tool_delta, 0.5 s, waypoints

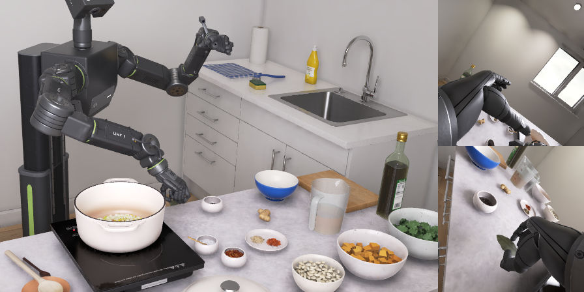R -81 823 1633, 0 100 0, 98 0 -22, 12, tips 14 22 91, 14 55 92, 6 36 58, -8 35 51, -18 34 47. L 9 410 2036, -36 9 -93, -92 17 37, 81, tips 13 10 103, 18 -89 104, 3 -89 105, -11 -90 102, -24 -88 86. Camera 881, 2 36 93, 100 -7 0

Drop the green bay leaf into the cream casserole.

R473490453499496500498t500502499i500498499m500500500r500500500l500500500 L500500500
